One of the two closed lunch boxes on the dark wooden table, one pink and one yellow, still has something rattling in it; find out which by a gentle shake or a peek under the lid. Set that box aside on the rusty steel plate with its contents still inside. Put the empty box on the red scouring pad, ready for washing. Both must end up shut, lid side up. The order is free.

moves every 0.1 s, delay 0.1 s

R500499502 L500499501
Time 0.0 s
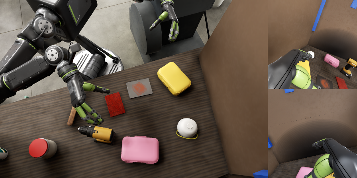C568 R469650296577558476488476404096t515488623i521606624m504606625r487607622l472604602e366652310 L528678394448550431426514566096t515512623i521394624m504394625r487393622l472396602e502705492

Lt500501499i500498499
R499498501 Lt500508497i500491496m500495498r500498499
Lt499515492i500484491m500490494r500492495l499495497
L499499502t501520487i500479485m500482487r500485490l499489492
Lt501516487i500484488m500482486r500483488l498483485
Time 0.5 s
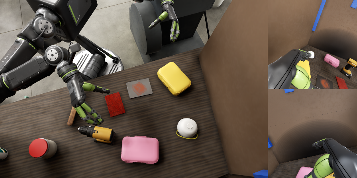C568 R469650296577558476488476404096t515488623i521606624m504606625r487607622l472604602e366652310 L528678394448550431426514566096t515527616i521380617m504383619r487385616l471390599e502705492

Lt500510491i500490490l499487488
Lm500493495r500492494
Lt499501498i500498497r500494495l499496495
Lt500500499m500499499l499497496
L500499499500499502500r500498498
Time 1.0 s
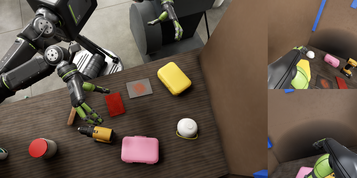C568 R469650296577558476488476404096t515488623i521606624m504606625r487607622l472604602e366652310 L528678394448550431426514566096t515536606i521371607m504370608r487369605l470377586e502705492

L499498496499498505500
L498497493499496510500
L497497490500494514500
L497496489500494515500
L498496488500494516500
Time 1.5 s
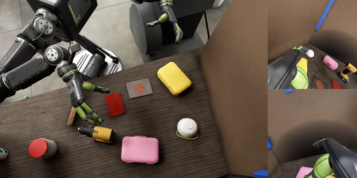C568 R469650296577558476488476404096t515488623i521606624m504606625r487607622l472604602e366652310 L527676388444537426419497559096t515536606i521370607m504370608r487369604l470377586e502705489

L499497488500493517500
L499497489499493518500
L499497490499493517500
L500498491500493517500
L500497491500493517500e497504487
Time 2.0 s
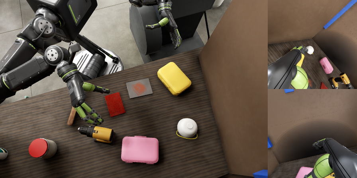C568 R469650296577558476488476404096t515488623i521606624m504606625r487607622l472604602e366652310 L527674381446518418418469548096t515536606i521370607m504370608r487369604l470377586e501706483

L501497491500493517500
L501498492499493517500
L502499494499493517500
L503499495500493518500
L504499495500493518500
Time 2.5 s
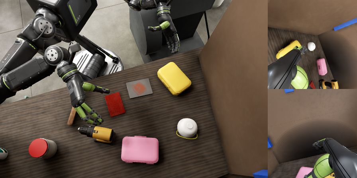C568 R469650296577558476488476404096t515488623i521606624m504606625r487607622l472604602e366652310 L528673377453503412426445538096t515536606i521370607m504370608r487369604l470377586e500708478

L504500495499493517500
L504501496500493517500
L505501497500493517500e502497500
L505500498499493517500e503496501
L506501499500493517500
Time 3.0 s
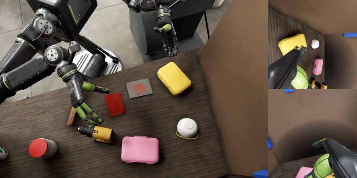C568 R469650296577558476488476404096t515488623i521606624m504606625r487607622l472604602e366652310 L532674374469487406445421529096t515536606i521370607m504370608r487369604l470377586e499708475

L506501498500494517500
L506501498500494517500e504495501
L506501498500493517500e505494503
L506501499500493517500
L505501499500493517500
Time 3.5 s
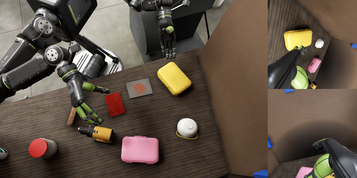C568 R469650296577558476488476404096t515488623i521606624m504606625r487607622l472604602e366652310 L536675372485481403468408523096t515536606i521370607m504370608r487369604l470377586e500706474

L505501498500493517500e504495501
L505502498500493517500e505494502
L505503499500493517500
L504503498500493517500
L504503498501493517500e505494500
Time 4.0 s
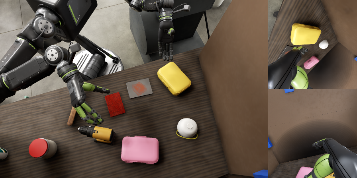C568 R469650296577558476488476404096t515488623i521606624m504606625r487607622l472604602e366652310 L539676370505479402497402521096t515536606i521370607m504370608r487369604l470377586e501705473

L504504499501492517500e506493502
L504505499501492517500e502497498
L503505498501493517500e503495499
L502505498501493517500e505493500
L503505499501493517500
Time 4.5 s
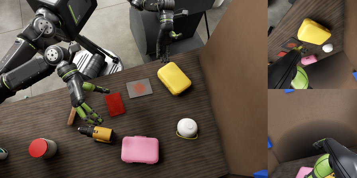C568 R469650296577558476488476404096t515488623i521606624m504606625r487607622l472604602e366652310 L543680369527487404529406520096t515536606i521370607m504370608r487369604l470377586e504701473

L503505499501493517500
L502505498501493517500e503494498
L503505498501492517500e505492500
L503505498501492517500e503495496
L502506498501493517500e503494496
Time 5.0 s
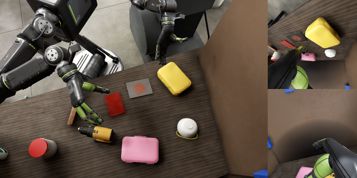C568 R469650296577558476488476404096t515488623i521606624m504606625r487607622l472604602e366652310 L545684367541499409552418524096t515536606i521370607m504370608r487369604l470377586e505699471

L502506498502493516500e505491499
L502505499502492516500e504492498
L501505498502492517500e505491499
L500506497502493517500e505490498
L501506498502492516500
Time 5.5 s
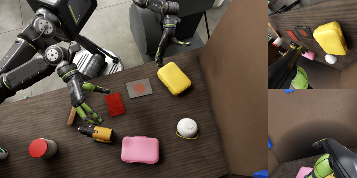C568 R469650296577558476488476404096t515488623i521606624m504606625r487607622l472604602e366652310 L546689366552520417573440531096t515536606i521370607m504370608r487369604l470377586e508694470

L500506498503492516500e503493495
L499507498503492516500e505490497
L499507499503492517500
L500506499503492517500
L499507498503493516500
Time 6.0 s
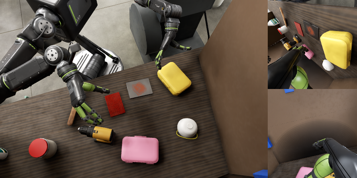C568 R469650296577558476488476404096t515488623i521606624m504606625r487607622l472604602e366652310 L546694364554542427583463541096t515536606i521370607m504370608r487369604l470377586e509690467

L499507497503493516500
L499507497504492516500
L500508498504492516500
L499508498503492516500
L499509498503493515500
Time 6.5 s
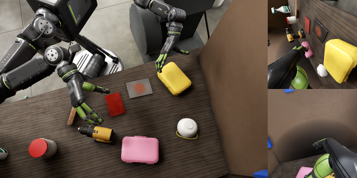C568 R469650296577558476488476404096t515488623i521606624m504606625r487607622l472604602e366652310 L546700363549561438585484550096t515536606i521370607m504370608r487369604l470377586e508689462

L500510498503494512500
L500510499502495510500
L500510500501496508500
L499511501501497505500
L499508501
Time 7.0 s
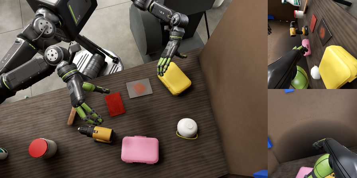C568 R469650296577558476488476404096t515488623i521606624m504606625r487607622l472604602e366652310 L546706362542572444582497557096t515536606i521370607m504370608r487369604l470377586e507689459

L500503501
L500500501
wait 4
L499498502
hold
hold
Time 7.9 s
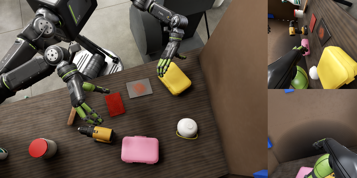C568 R469650296577558476488476404096t515488623i521606624m504606625r487607622l472604602e366652310 L546707362542572444582497558096t515536606i521370607m504370608r487369604l470377586e507689459

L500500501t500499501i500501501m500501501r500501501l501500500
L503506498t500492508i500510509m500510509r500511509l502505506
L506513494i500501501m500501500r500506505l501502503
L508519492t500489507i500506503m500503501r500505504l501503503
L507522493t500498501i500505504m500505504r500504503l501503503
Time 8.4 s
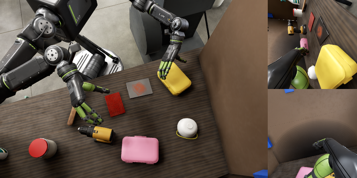C568 R469650296577558476488476404096t515488623i521606624m504606625r487607622l472604602e366652310 L549714359542572444582497558096t515526614i521377612m504374611r487377611l472382591e506689456

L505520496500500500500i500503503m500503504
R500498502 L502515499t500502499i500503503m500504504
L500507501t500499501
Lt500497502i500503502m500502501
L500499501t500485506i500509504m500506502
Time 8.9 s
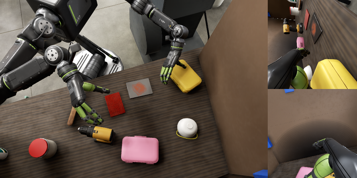C568 R469650296577558476488476404096t515488623i521606624m504606625r487607622l472604602e366652310 L550720358542572444582497558096t515526615i521381616m504380617r487380613l472383593e505690453

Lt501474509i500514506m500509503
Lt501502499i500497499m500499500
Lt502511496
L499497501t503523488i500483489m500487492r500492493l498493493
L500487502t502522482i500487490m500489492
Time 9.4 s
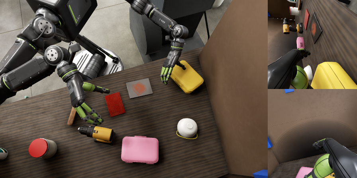C568 R469650296577558476488476404096t515488623i521606624m504606625r487607622l472604602e366652310 L550719358542572445582497558096t515532612i521376613m504376614r487376610l471380589e505689453

L506478505t501512487i500491492m500491492r500492493
L516475512t500503496r500495496l499496495
L523478517t499500500
L525485518
L522490515t500499501
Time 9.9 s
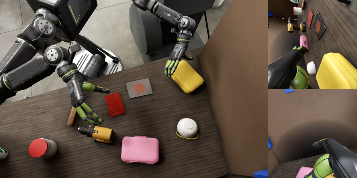C568 R469650296577558476488476404096t515488623i521606624m504606625r487607622l472604602e366652310 L560709365542572444582497558096t515537605i521370607m504370608r487369604l470376585e508681454

L516493511500499500500t500499501
L510494507
hold
hold
hold
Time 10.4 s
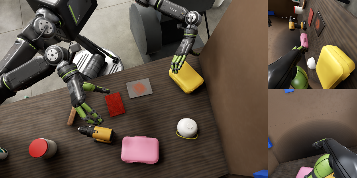C568 R469650296577558476488476404096t515488623i521606624m504606625r487607622l472604602e366652310 L564708367542572445581497558096t515536606i521370607m504370608r487369604l470376584e509676453

hold
L500506498498500498500t500494506i500509508m500510508r500509508l502505506
L501515494496499496500t500491508i500505504m500504504r500506505l501504504
L502521491494499495500t500493505m500502501r500505505l501504504
L502522491494499494500t500501500i500505504m500504504r500504503l501504504
L501520495496499496500t500500501i500504504m500504504r500504503
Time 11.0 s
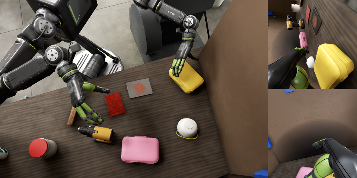C568 R469650296577558476488476404096t515488623i521606624m504606625r487607622l472604602e366652310 L565715364547566441580496559096t515529613i521376612m504374612r487376611l472383592e507682452

L500515498t500499501i500504504m500505504
L499508500t500496502i500502501
Lt500496502i500503501r500501501
Lt500489505i500508503m500505502
Lt500499501i500499500m500500501
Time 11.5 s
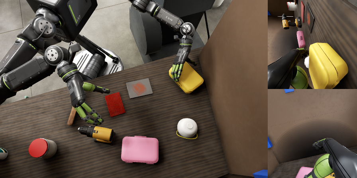C568 R469650296577558476488476404096t515488623i521606624m504606625r487607622l472604602e366652310 L565721362549563440580496560096t515526615i521382616m504380617r487380613l472384593e506683451

L500499502t500501500i500502502m500504503r500505504l500505504
L500502501t500500501i500502502m500504503r500506504
L500504501t500497502i500505503m500506503r500506504l500505504
L499504501t500495502i500505503m500505503r500507503l500509506
Lt500496502i501500500m500504503r500506503
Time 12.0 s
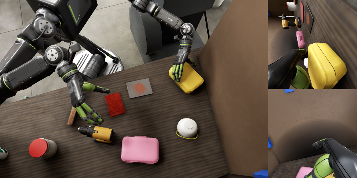C568 R469650296577558476488476404096t515488623i521606624m504606625r487607622l472604602e366652310 L565722362549563440580496560096t515521618i520386619m504387621r488386618l473392600e506683451

L500502502i501500500m500504503r500505503
Lt500498501m500505502r500504502l500504502
Lt500496502m500506501r500505501l500504502
Lt500496503m500505501r500505500
Lt500496502m500499500r500505500
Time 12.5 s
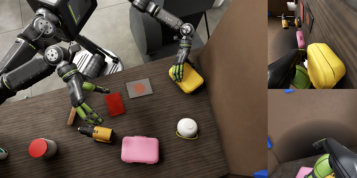C568 R469650296577558476488476404096t515488623i521606624m504606625r487607622l472604602e366653310 L565722362548563439580496560096t515516621i520385619m504394624r488395622l473402605e506683451

L500500501500500499500i501502501m500502501r500501500l500496498
Lt501489503i500507503m500506501r500499500
Lt501479504i500513505m500510501
Lt501471504i500517505m500511501
L500500501m500511501
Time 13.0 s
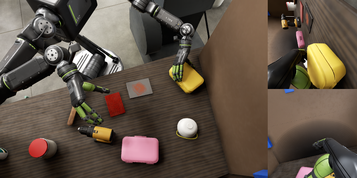C568 R469650296577558476488476404096t515488623i521606624m504606625r487607622l472604602e366653310 L565722363549563439580496560096t515512623i520386620m504395625r488397622l472398604e506683451

Lt501468505i501522508m501517500r500505500l500504502
hold
hold
L500498501
L501493501i502519505m499514500
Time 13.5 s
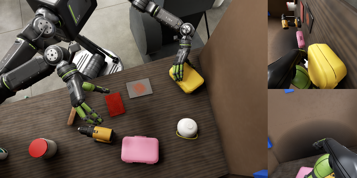C568 R469650296577558476488476404096t515488623i521606624m504606625r487607622l472604602e366652310 L565721362549563440580495560096t513512623i519391623m505398625r488402621l472402606e506683451

L501489502
L500484501t507468504i500511503m499513500
L499484501t504480498i499513503m500508500r500506500l500504502
L499484501t501488497m500506500r500507500l500505502
L499491502t501480493i500520500m500519499r500510500l500508503
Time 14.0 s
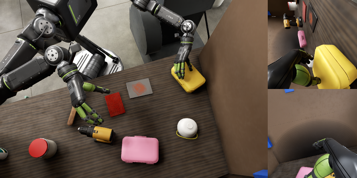C568 R469650296577558476488476404096t515488623i521606624m504606625r487607622l472604602e366653310 L565715362549563440580495560048t516475626i520410628m504413625r488405621l472404607e507682453

L499496501t499506499i501504498m500511501r500513500l500515502
L499499501t499501500i501487497m500505500r500505500l500507501
Lt499504501i500492498m500504500r500505500l500505500
Lt499500501m500505500r500505500l500504500
Lt500499500i500503499
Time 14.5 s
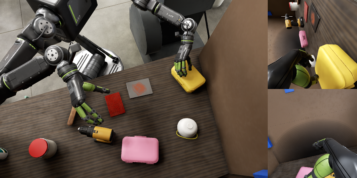C568 R469650296577558476488476404096t515488623i521606624m504606625r487607622l472604602e366652310 L565714362549563440580495560035t515471624i521413625m504429625r488419622l472418609e507682453

Lt500498500i500505500m500505500r500505500l500505500
Lt500497500i500505500m500505500r500505500l500504500
Li500506500m500505500r500505500l500504500
Lt500498500i500505500m500505500r500505500l500505500
Lt500497500i500505500m500505500r500505500l500505500
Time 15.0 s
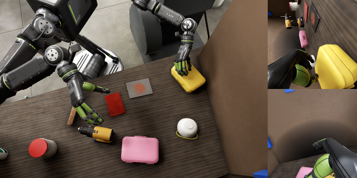C568 R469650296577558476488476404096t515488623i521606624m504606625r487607622l472604602e366652310 L565714362549563440580495560025t515468624i521420625m504436625r488427622l472426609e507682453

Lt500497500i500505500m500505500r500505500l500505500
Lt500497500i500505500m500505500r500505500l500505500
Lt500496500i500505500m500505500r500505500l500505500
Lt500496500i500505500m500505500r500505500l500505500
Lt500496500i500505500m500506500r500505500l500505500
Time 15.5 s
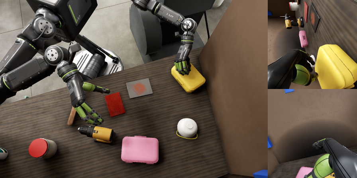C568 R469650296577558476488476404096t515488623i521606624m504606625r487607622l472604602e366652310 L565714362549563440580495560012t515463625i521428625m504444626r488435622l472434609e507682453

Lt500496500i500505500m500505500r500505500l500506500
Lt500496500i500505500r500505500l500506500
Lt500496500i500505500r500505500l500506500
Lt500511500i500498500m500485500r500493500l500493500
Lt500527500i500487500m500474500r500478500l500478500
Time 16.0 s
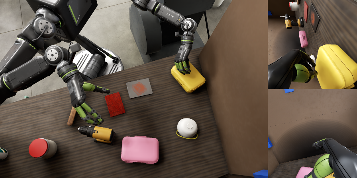C568 R469650296577558476488476404096t515488623i521606624m504606625r487607622l472604602e366652310 L565714362549563440580495560001t515458625i521435625m504449626r488442622l472442609e507682453

Lt500532501i500477501m500465501r500470500l500466498
Lt500537500i500467500m501466501r500465500l500470496
Lt500537494i500466493m500460493r500463494l500473489
Lt500534489i500464483m500463485r500465486l498471480
Lt500528484i500474484m500471483r500473483l499477482
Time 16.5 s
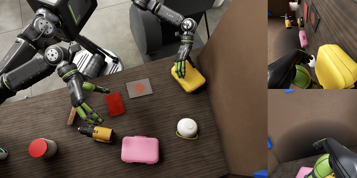C568 R469650296577558476488476404096t515488623i521606624m504606625r487607622l472604602e366652310 L565714362549563440580495560096t516512623i521393623m504392623r488390619l471396602e507682453

Lt499519486i500487490l500488489
Lt499511491i500493494m500493494l499493492
L500499503t500500501i500505504m500505504r500505504l501503503
L500502508500502501500t500497503i500504504m500505504r500505504l501503503
L499506514500503502500t500496503i500505504m500505504r500505504
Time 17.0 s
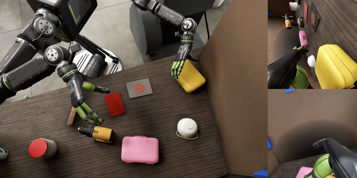C568 R469650296577558476488476404096t515488623i521606624m504606625r487607622l472604602e366652310 L565714364548563439581496559096t515533611i521376612m504375612r488374608l471380589e508682453

L499511516500503502500t500495503i500503502m500504503r500504504l501502502
L500515514499503502500m500503503
L500514509r500502502l500501501
L499512504500501500500i500502501m501500500
L499506501t500492504i500506503m500503501
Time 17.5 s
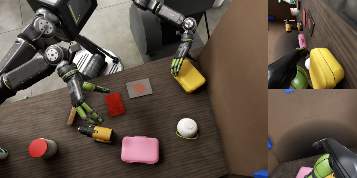C568 R469650296577558476488476404096t515488623i521606624m504606625r487607622l472604602e366652310 L565722369544564437583498556096t515528614i521379614m504378616r488378612l471382591e508685456

Lt500499500i500501500m500501500
Lt500502499i500498499m500499500
hold
L500500501t501498501i500502502m500504503r500506504l501502503
L500503501t500496503m500505504
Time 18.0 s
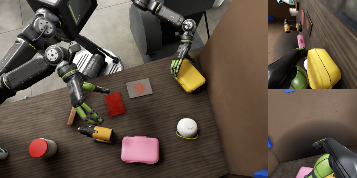C568 R469650296577558476488476404096t515488623i521606624m504606625r487607622l472604602e366652310 L565723369544564437583498555096t515527614i521380615m504379616r488379613l471382592e507684455

L499504501t500496503i500504503m500505503r500505504l500504504
L499503501t500497502i500504503m500505503r500505503l500505504
L499502501i500502502m500505503r500506503l500505504
Lt500498501i501499499m500504503r500506503l500505503
Lt500497502m500504503r500505503l500504503
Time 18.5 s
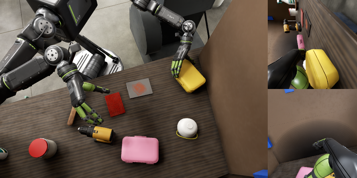C568 R469650296577558476488476404096t515488623i521606624m504606625r487607622l472604602e366652310 L565724369544564437583498555096t515521618i521384618m504388622r488389619l472391599e507685455

Lt500497502m500505503r500504502l500505503
Lt501502499m500506503r500504502l500504503
Lm500507502r500505501l500504503
Li500499500m500507501r500505500
Lm500507501r500505500l500503502
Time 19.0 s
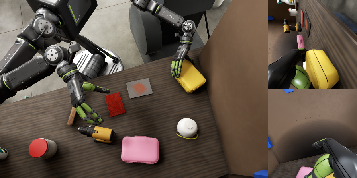C568 R469650296577558476488476404096t515488623i521606624m504606625r487607622l472604602e366652310 L565724369543564437583498555096t515522618i521382617m503392625r488396622l472396603e507685454

Lr500505500
Lt500497501i500502501m501499500r500495500l500498499
Lt500492503i500504502m501500500
Lt500488504i499507502m501502500
Lt501488504i499506503m501504501r500499500
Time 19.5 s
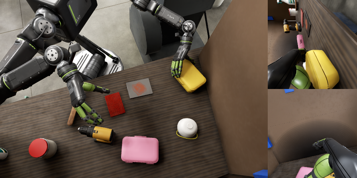C568 R469650296577558476488476404096t515488623i521606624m504606625r487607622l472604602e366652310 L565724369544564437583498556096t514518619i521384618m503393625r488393621l472396602e507685455

Li500505502m501508501r500502501
Li500505502m501510501
hold
Lm501510502
Li500504502
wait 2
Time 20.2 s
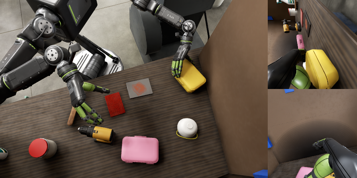C568 R469650296577558476488476404096t515488623i521606624m504606625r487607622l472604602e366652310 L565724369544564437583498555096t515512621i521387619m503392625r488394622l472396602e507684455

L492501498
L484501496t500496500i500505502
L476501495
L472501495
L470501494
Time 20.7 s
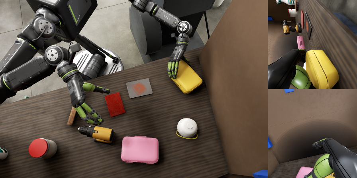C568 R469650296577558476488476404096t515488623i521606624m504606625r487607622l472604602e366652310 L557724367544564437583498556096t514513621i521388620m503393626r488395622l472396602e505693461

L471501494
L473501495
L477501496
L482501496
L486501497
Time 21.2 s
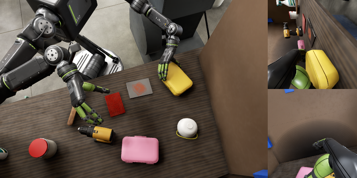C568 R469650296577558476488476404096t515488623i521606624m504606625r487607622l472604602e366652310 L545724364544564437583498556096t514513621i521388620m503394626r488395622l472396602e503700465

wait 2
L498501501
hold
Lt500497501i500502501m501506501
L499500501t500499500i500501500m500502500
L499499501t500501499i500499499m500499499r500499499l500499499
L499498501t498503499i500497498m500497498r500496498l500496497
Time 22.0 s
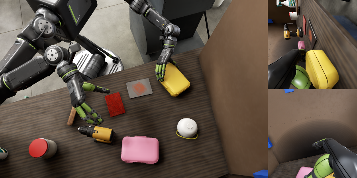C568 R469650296577558476488476404096t515488623i521606624m504606625r487607622l472604602e366653310 L543724363544564437583498556096t513515620i521387619m502392625r488394622l472396603e502701465

L500497500500500500500t503505498i500495496m500495497r500494497
L502494498502500502500t502514493i500487491m501481487r500482489l499486489
L505491494504499503500t502514492i500491494m501485489l499487490
L509491490507499505500t499509495i500495498m501490493
L511493487509499507500t500503497r500496497
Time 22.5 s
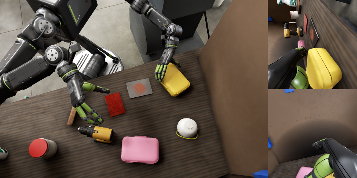C568 R469650296577558476488476404096t515488623i521606624m504606625r487607622l472604602e366653310 L545722361541570442583498556096t515531612i521376611m503376613r488376611l472384593e504694459

L510496488508499507500l499495495
L507500492506499505500r500499499
L504500497503499503500
Li500500499
hold
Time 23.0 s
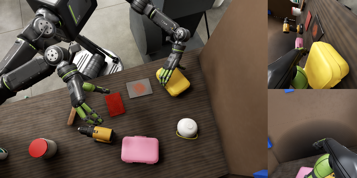C568 R469650296577558476488476404096t515488623i521606624m504606625r487607622l472604602e366653310 L548722357535579449582500557096t515531611i521376612m504375613r488374610l471379588e504683448

hold
L500502501t500497502i500503503m500506504r500506504l501505505
L500505500t500496503
L499504500i500504504m500506504r500506504l501505504e501497499
L499501501t500497502i500505504m500505504r500505504l500504504e503496502
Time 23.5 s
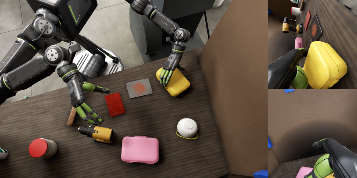C568 R469650296577558476488476404096t515488623i521606624m504606625r487607622l472604602e366652310 L548724356535579449582500557096t515527614i521379615m504381617r488380613l472384593e504683448

Li500506504m500505503r500505503l500504503e502498500
Lt500498501i500507504m500505503r500505503l500504503
Lt500497502i501502500m500505503r500505503l500505503
Lt500496502m500504503r500504503l500506505
Lt500495503m500504503r500504503l500506505
